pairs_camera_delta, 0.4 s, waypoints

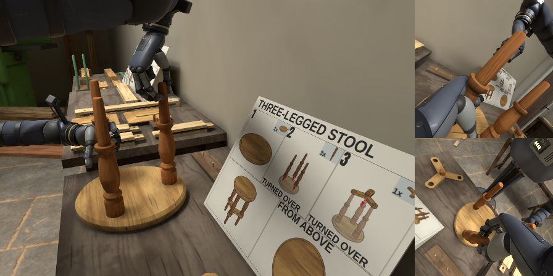R -109 -109 714, 31 78 55, -73 57 -39, 17, tips 13 31 124, 25 60 124, 7 65 125, -10 40 61, -20 39 55. L -239 15 735, 52 42 -75, -85 35 -40, 36, tips -26 17 107, 20 -35 73, 6 -32 77, -8 -25 78, -19 -29 83. Base. Camera 437, -2 -93 -37

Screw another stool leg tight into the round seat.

R: position x=+0 y=+0 z=+2 rotation rx=+1.7 ry=+51.1 rz=+20.0 grip=-14 thumb thumb_x=+7 thumb_y=+24 thumb_z=-8 index index_x=-3 index_y=-8 index_z=-2 middle middle_x=-1 middle_y=-14 middle_z=-5 ring ring_x=+0 ring_y=+0 ring_z=-4 little little_x=+0 little_y=+1 little_z=-3 | L: position x=+0 y=+3 z=+1 rotation rx=-0.1 ry=+0.0 rz=-0.2 grip=+1 thumb thumb_x=+0 thumb_y=+0 thumb_z=+0 index index_x=+0 index_y=-1 index_z=-3 middle middle_x=+0 middle_y=-1 middle_z=-5 ring ring_x=+0 ring_y=+0 ring_z=-6 little little_x=+1 little_y=-1 little_z=+0 | base forward=+0 left=+0 turn_left=+0.0
